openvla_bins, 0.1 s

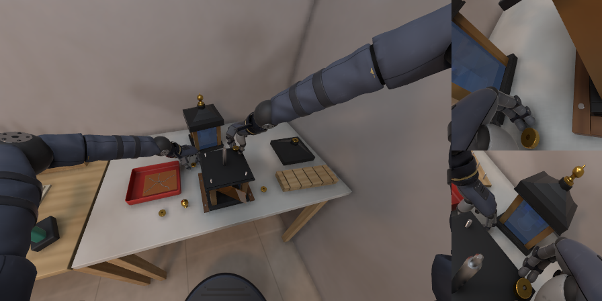R 40 -11 592, 0 71 70, -55 -59 60, 31, tips 15 24 124, 23 70 125, 6 70 125, -10 40 66, -21 39 59. L -158 69 747, 0 70 72, -63 56 -54, 34, tips 15 -22 124, 24 -71 126, 6 -72 125, -9 -40 66, -21 -39 59. Base. Head 0 45. Camera 590, 0 -71 -70

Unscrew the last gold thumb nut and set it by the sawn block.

128 128 128 128 148 147 82 128 128 128 128 128 128 128 128 128 128 128 128 128 128 128 128 128 128 128 128 128 92 128 128 128 128 128 128 128 128 128 128 128 128 128 128 128 128 128 128 128 128
